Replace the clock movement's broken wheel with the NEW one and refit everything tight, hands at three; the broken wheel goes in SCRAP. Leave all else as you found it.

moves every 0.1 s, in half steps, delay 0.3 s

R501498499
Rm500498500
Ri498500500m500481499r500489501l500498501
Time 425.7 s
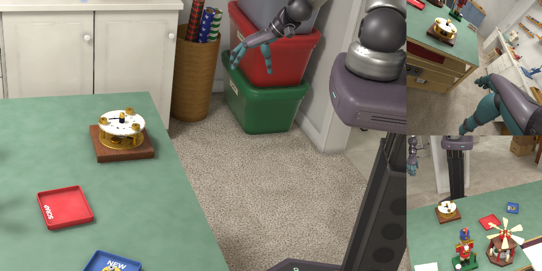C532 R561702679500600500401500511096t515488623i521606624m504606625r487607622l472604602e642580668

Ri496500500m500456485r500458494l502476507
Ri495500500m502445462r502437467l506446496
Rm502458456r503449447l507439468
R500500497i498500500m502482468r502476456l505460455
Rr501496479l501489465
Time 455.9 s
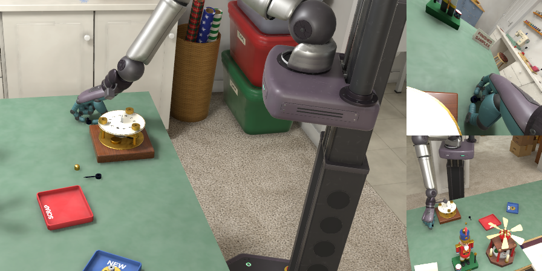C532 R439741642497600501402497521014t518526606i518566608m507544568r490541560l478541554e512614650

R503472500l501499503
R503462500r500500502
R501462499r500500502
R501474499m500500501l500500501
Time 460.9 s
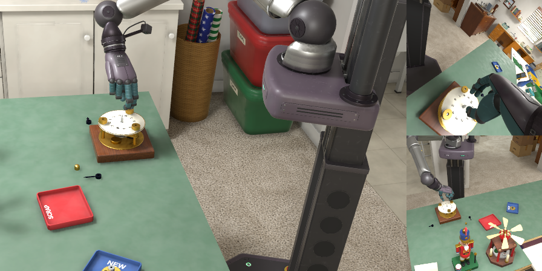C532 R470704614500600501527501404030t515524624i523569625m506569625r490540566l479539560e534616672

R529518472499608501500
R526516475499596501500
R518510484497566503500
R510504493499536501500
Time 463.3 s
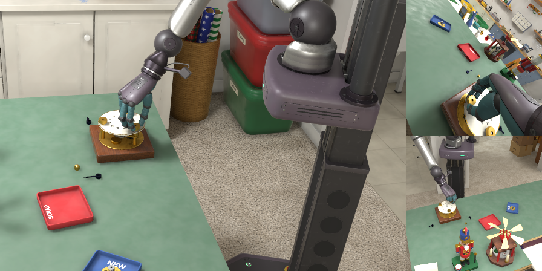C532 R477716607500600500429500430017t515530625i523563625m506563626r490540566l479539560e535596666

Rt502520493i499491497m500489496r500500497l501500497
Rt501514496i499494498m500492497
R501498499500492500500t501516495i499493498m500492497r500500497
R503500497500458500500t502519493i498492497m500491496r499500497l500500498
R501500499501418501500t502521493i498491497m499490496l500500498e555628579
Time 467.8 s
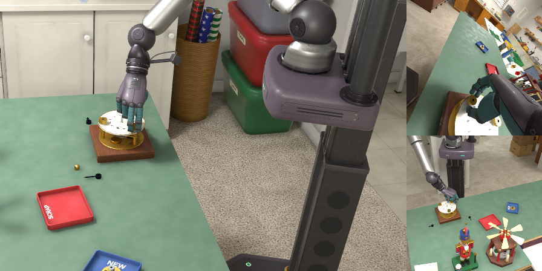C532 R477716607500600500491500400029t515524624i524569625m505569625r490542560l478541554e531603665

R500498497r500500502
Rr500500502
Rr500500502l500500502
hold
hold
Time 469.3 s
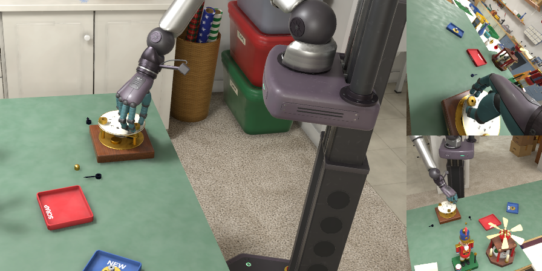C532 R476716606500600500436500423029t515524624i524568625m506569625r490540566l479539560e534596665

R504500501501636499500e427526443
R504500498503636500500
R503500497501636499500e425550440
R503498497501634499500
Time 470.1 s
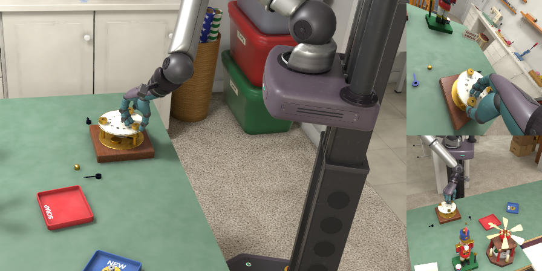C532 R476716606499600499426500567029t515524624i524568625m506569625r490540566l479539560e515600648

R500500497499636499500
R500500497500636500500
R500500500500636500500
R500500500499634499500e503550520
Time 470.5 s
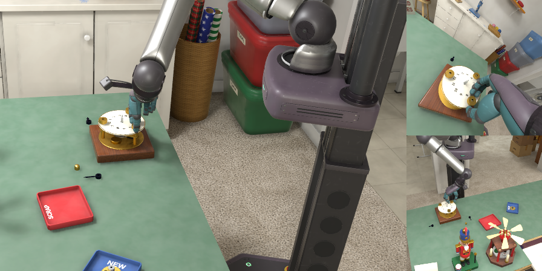C532 R476716606499600500497500600029t515524624i524568625m506569625r490540566l479539560e508610642

R501500501497634500500
R501498501497634500500
R503498503500634500500
R500498503500634500500e542534564
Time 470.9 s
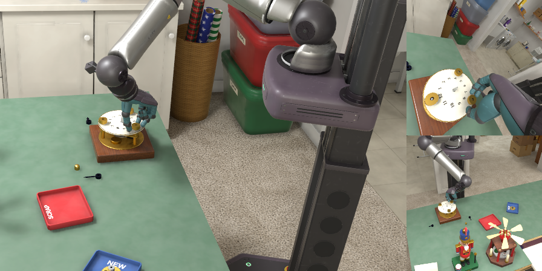C532 R476716606499600500570500571029t515524624i524568625m506569625r490540566l479539560e506619642

R503500503500636500500
R503500503499636501500
R503498503499636501500
R503498503499634501500
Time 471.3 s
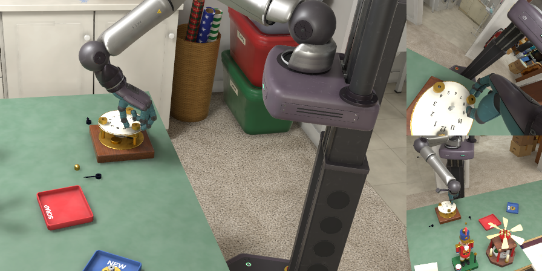C532 R476716606500600501600500499029t515524624i524568625m506569625r490540566l479539560e510625650

R503498503499634501500
R504498501499634501500
R504498498499636501500
R504498498497636503500t500504500i500497500m500496500
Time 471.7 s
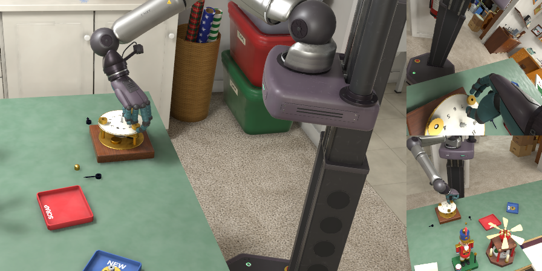C532 R476716606500600501568501427029t515524624i524568625m506569625r490540566l479539560e523627664

R506500497497634503500
R506500497500626503500t500504500i500497500m500496500
R506498497500590503500t500504500i500497500m500496500
R504496498500548503500i500497500m500496500
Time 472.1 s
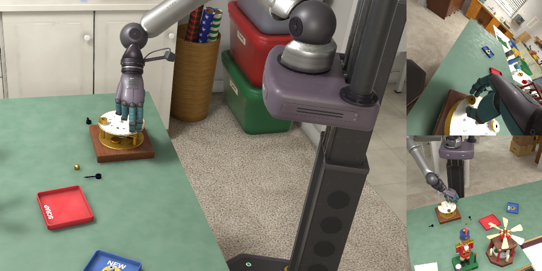C532 R476716607501600501485501401026t515526624i524567625m506567625r490540566l479539560e541617676

Rt500501500i500497500m500496500
Rt500499500i500497500m500496500
Ri500497500m500498500
Ri500496500m500501500
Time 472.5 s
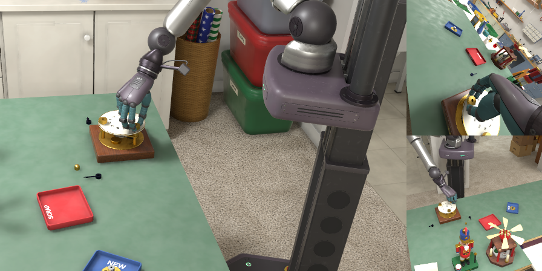C532 R476716606500600500439500421019t515529624i524563625m506562625r490540566l479539560e539603671

Rt501506499i499499500m500497499l500500499
R503500500500480500500t501513497i499496499m500494498r500500497l500500498
R501500499500442500500i499496498l501500497
R500500500500404500500r500500497e517622540
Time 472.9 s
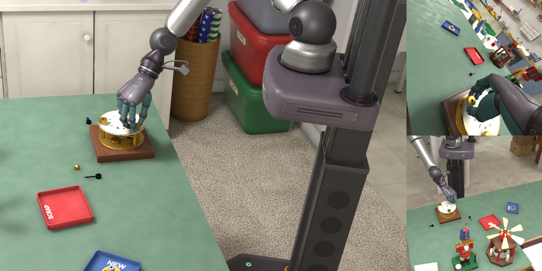C532 R477716606500600500439500421018t515528624i524561625m506562625r490540566l479539560e539603671

R500500500500378500500t501513496i499495498m500494497r500500497l501501497
R500498500500366500500t501514496i499493498m500493497r500500497
R501498499500362500500t500515496i499491498r500500497l500500498
R501498499500362500500t500516495i499491497m500492497r500500497l500500498
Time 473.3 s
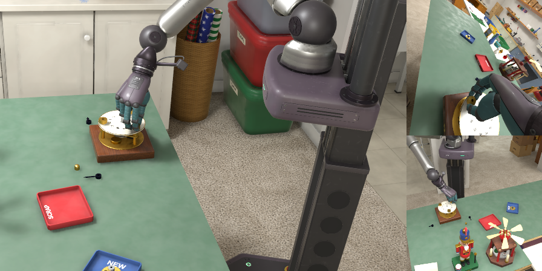C532 R476716607499600500480500402015t516531624i524562625m506560625r490540562l479539556e541619676

R500498500501362499500l500500498
R500500500501360499500r500501497l500501498
R500500500503360500500l500501498
R500498500503360500500
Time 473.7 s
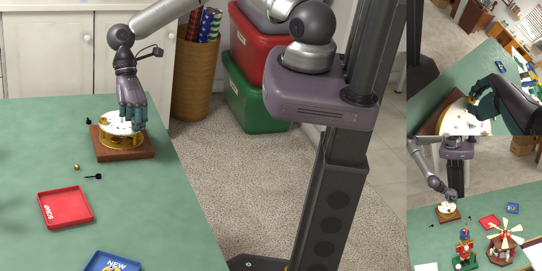C532 R476716606499600499549500413014t516531624i524561625m506560625r490540559l479540554e531627671

R500498500503362500500
R500498500503362500500t499515495r500501499l500501499
R500498500503362500500
R499500499503360503500
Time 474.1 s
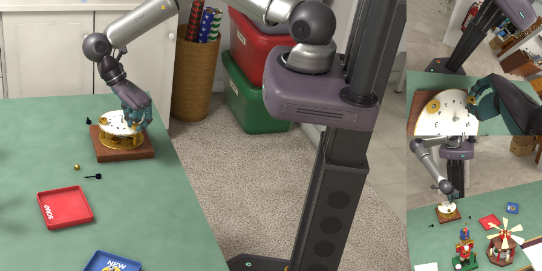C532 R476716606499600499597500477014t516532624i524562625m507560625r490541557l478541552e516628657

R499498499503360503500r499502499e477462457
R499500499503360503500
R499498499501360501500
R499500499501360501500
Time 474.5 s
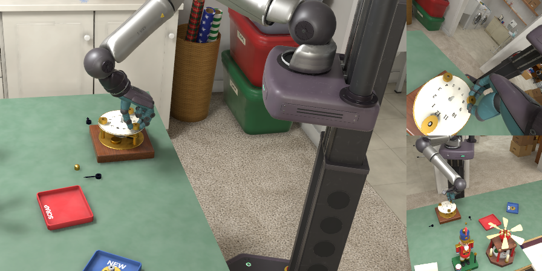C532 R477716606500600499584500555014t515532624i524562625m507560625r490542556l478542551e508623645

R500498497500360503500e517440508
R500498497500360503500
R501498499500360503500e536440531
R501500499500360503500t503515496m499490496
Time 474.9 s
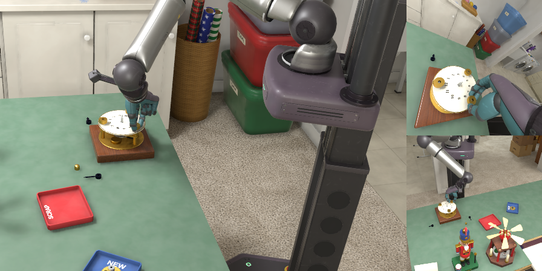C532 R477716606500600500507500600014t514532624i524561625m507561625r490543556l478542551e507612642

R501498499499360501500e557440548
R503498497500360500500i499494498
R503498497500360500500t504518495m500493497e574446558
R503500497499360501500
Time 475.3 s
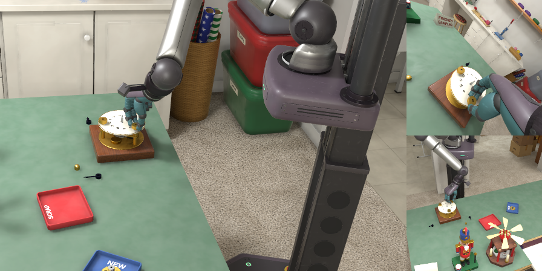C532 R476716606500600500439499580014t513530624i524560624m506560625r490543556l478542551e512605646

R503500497499360501500
R504500498499358501500
R504500498500358500500
R506500500500358500500
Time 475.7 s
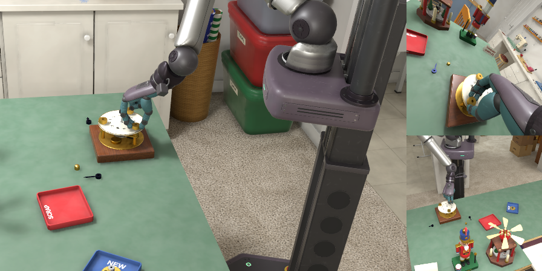C532 R476716606499600500400499500014t515529625i524559624m506558625r490543556l478542551e526594657

R506500500501360499500e524536539
R504500501501360499500t500513497i499497500m500498499
R504500501500360497500t499503500i500499500m500499500
R504500501499374499500t499498500i500501500m500502500e462552494
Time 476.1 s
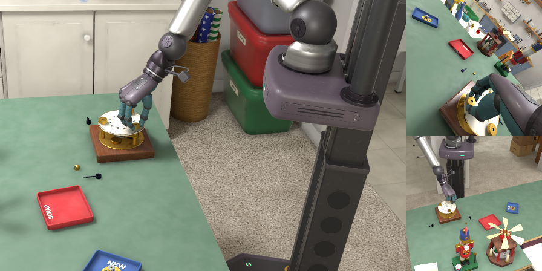C532 R476716606499600500425499434014t516529625i524559624m506557624r490543556l478542551e533594663

R506500503500414497500t499496500i500502499m500504500
Rt499493499i500505499m500510500r500499501l500500501
Rt499495500i500507500m500509501r500498504l500499504
Rt499499500i500507501m500507501l500499503
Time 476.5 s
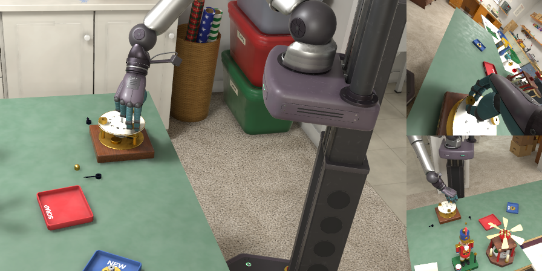C532 R476716606498600500493500400017t517528625i524562625m506558624r490543556l478542551e531602665

Ri500503501r500499507l501498505
Rr500499505l501500503
Rr500500504l500500503
Rr500500502l500500502
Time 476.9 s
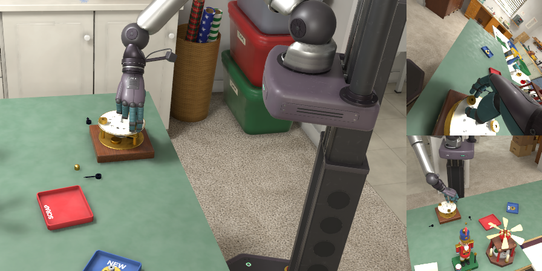C532 R476716607499600500504500400031t516523625i524570625m506568625r490541559l478541554e528604664

R504498498r500500502
hold
Rl501500501
R503500500r500500501
hold
Rl500499501
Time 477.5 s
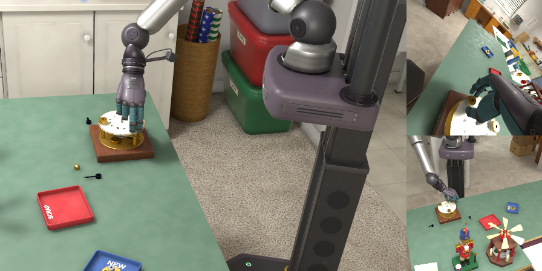C532 R477716606500600500504500400030t515524625i524569625m506568625r490540566l479540559e528604664

hold
R503498500
R503498500499532501500
R501498499499576501500
R504498498500616500500
R504496498500634500500
R504498498499638501500
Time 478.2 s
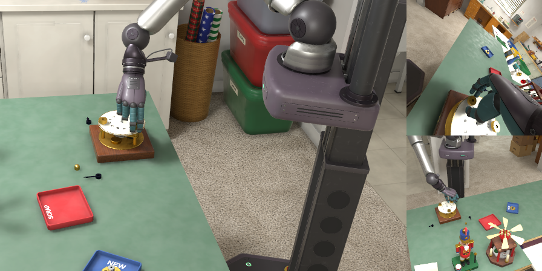C532 R477716606500600500501500400030t515524625i524569625m506568625r490540566l478539560e529603664

R501498499499638501500
R501500499499638501500e466478463
R501498501500640500500
R504500501501640499500e433514448
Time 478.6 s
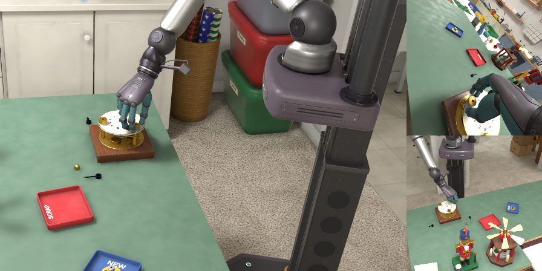C532 R477716606500600500435500424030t515524625i524569625m506568625r490540566l478539560e534595665

R504500501501640499500
R504500498501638499500
R504500498501638499500e423552439
R503500497501638499500
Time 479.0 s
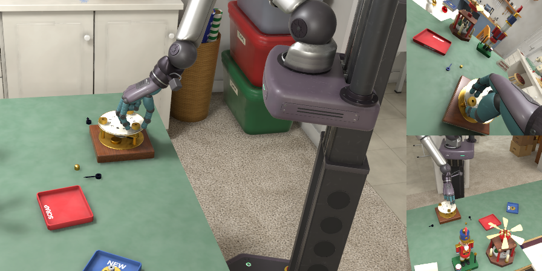C532 R476716606499600499400499496030t515524625i524569625m506568625r490540566l478539560e527593658

R503500497501638499500
R503500497501638499500e449564455
R503498497501640499500
R503500497499640499500
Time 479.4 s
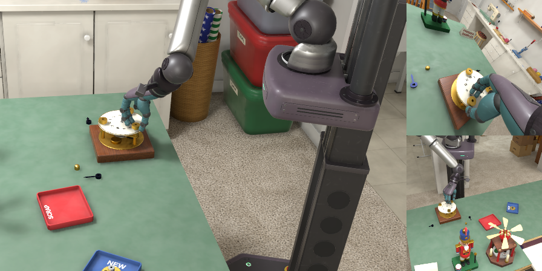C532 R476716606499600499437500577030t515524625i524569625m506568625r490540566l478539560e512603646

R501498496499640499500e478560488
R500500497499638499500
R500500500499638499500
R501500501499638499500e506556525
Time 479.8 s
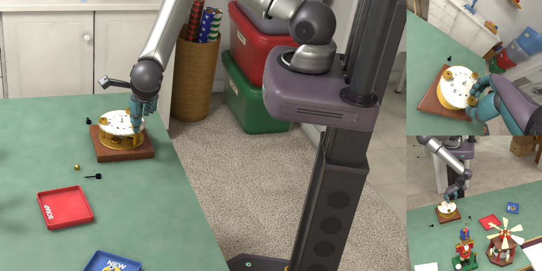C532 R477716606499600500514500599030t515524625i524569625m506568625r490540566l478539560e507613642

R501500501500638500500
R501498501500638500500
R501498501500636500500
R503498503497636500500
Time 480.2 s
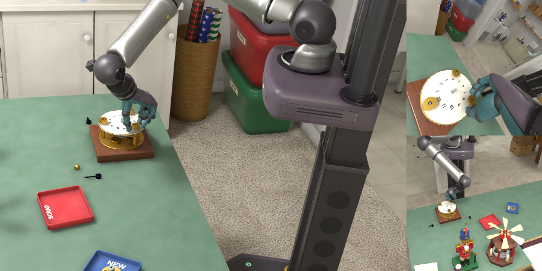C532 R476716606499600500582501557030t515524625i524569625m506568625r490540566l478539560e507622645

R503498503497636500500
R502500504499638501500
R503500503499638501500e589506589
R503498500499638501500
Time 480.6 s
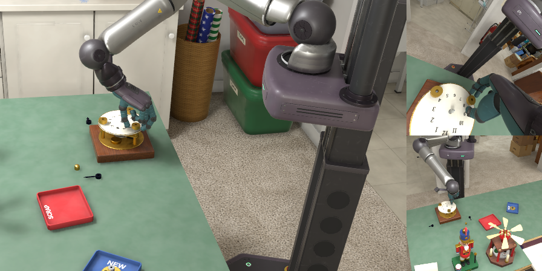C532 R476716606500600500599501489030t515524625i524569625m506568625r490540566l478539560e512626652

R504498501499638501500
R503498500499638501500
R504500501499638501500t500504500i500498500m500498500
R504498498499636501500t500507500i500495500m500495500
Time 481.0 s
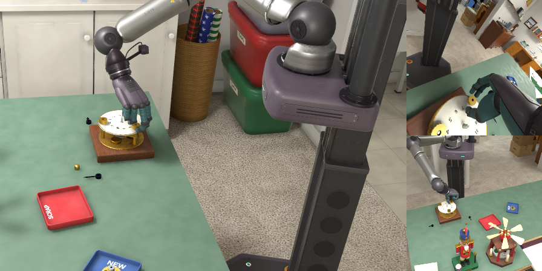C532 R476716606500600501551501414030t515524625i524569625m506568625r490540566l478539560e530626670

R506498497499634501500
R506498497500606503500t499506500i500495500m500495500
R506498497499562504500t499506500i500495500m500495500
Rt500501499i500495500m500495500
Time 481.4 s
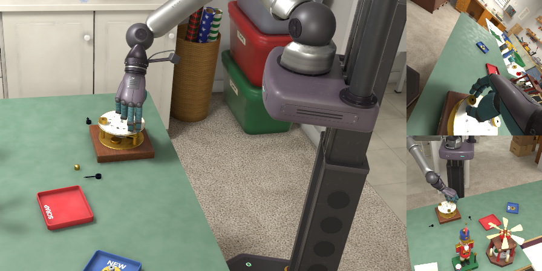C532 R477716607501600501482501402024t516527625i524567625m506566625r490540566l478539560e540619676

Ri500494500m500500499
R503498500500500500500t502506499i499499500m500498499
Rt502514497i499497499m500495498r500500499l501500499
Rt502519495i498494497m500492497r500500497l501500497
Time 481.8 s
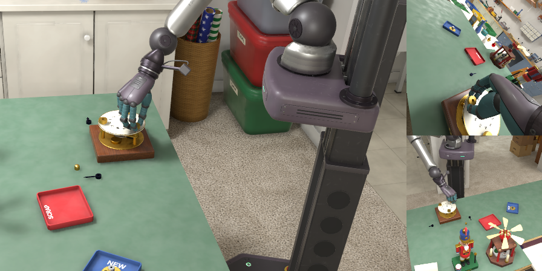C532 R477716606499600500439499421017t514529625i524561626m506562626r490540566l478539560e540603671

Rt502516495
R501500499501474501500t501515496r500500497l501501497
R501500499501434501500r500500497l501501497
R500498500500396500500
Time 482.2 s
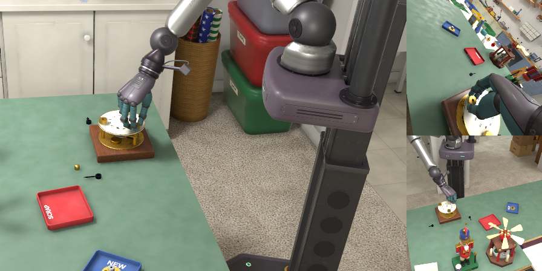C532 R477716606500600500439500421015t514532625i524561626m506562626r490540564l479539558e540603672

R500498500500374500500t501517495m500492497r500500497l500500498e475620509
R500498500500364500500t501519494i499492498m500491497r500500497l500500498
R500498497500360500500t501520493i499491497m500490496l500500498
R500498497500360500500m499490496r500501497l500501498
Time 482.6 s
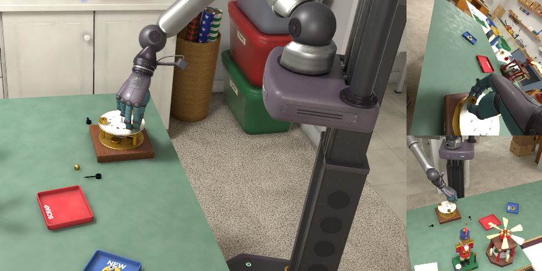C532 R477716607500600500484500401015t515532625i524561625m506562626r490540561l479540554e541621677

R500498497501360499500
R500498497501360499500l500501499
R501498496501360499500
R501498496501360499500r500501499l500501499
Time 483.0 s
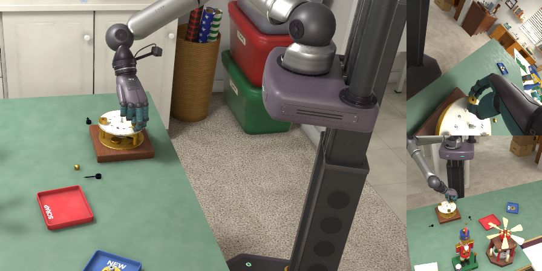C532 R477716607499600500561501421014t515532625i524560625m506562626r490541557l479541552e526628668

R501498496503362500500
R501498496503360500500
R501498496503360500500t500520494r499502499e458472436
R503498494503360500500
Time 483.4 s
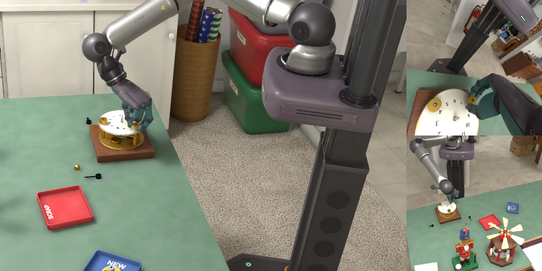C532 R476716607499600499600501490014t515532625i524560625m506562626r490542556l478542551e513627653

R504498496503360500500
R504500496501360501500
R503500497500360500500e500454486
R504498498501360499500
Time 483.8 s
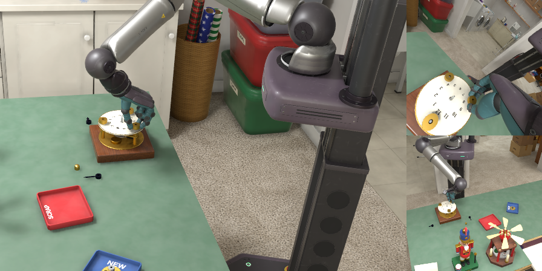C532 R476716606499600500581501558014t515532625i524561625m506562626r490543556l478542551e508623646

R504498498503360500500
R506500497501360501500e526440516
R504500498501360501500
R506500500500360500500e550442544
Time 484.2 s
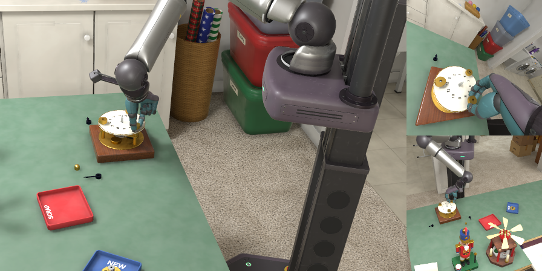C532 R476716606500600499513501599014t514532625i524561625m506562626r490543556l478542551e507615643

R506498500500360500500
R506498500500360500500e571446559
R504500501500360500500
R504500501499360501500
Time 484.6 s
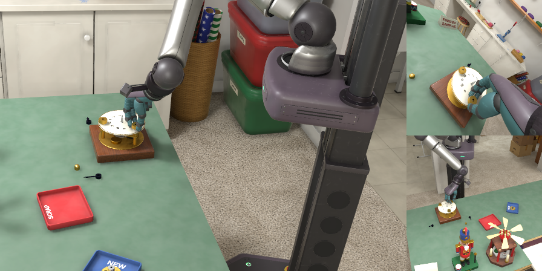C532 R476716606500600500436500577014t514532625i524560625m506562626r490543556l478542551e513605647

R504498501499360501500e577468553
R503498503499362501500t501520493i499494498
R501500501501362501500
R503500503500360500500
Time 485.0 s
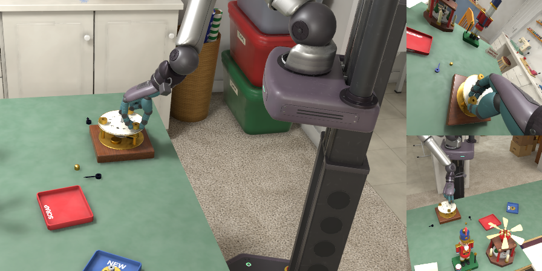C532 R477716606500600500400500495014t513532625i524559625m506562626r490543556l478542551e528594658

R503500503500360500500
R502500504500360500500e492550520
R500500503500362500500
R499498501499382499500
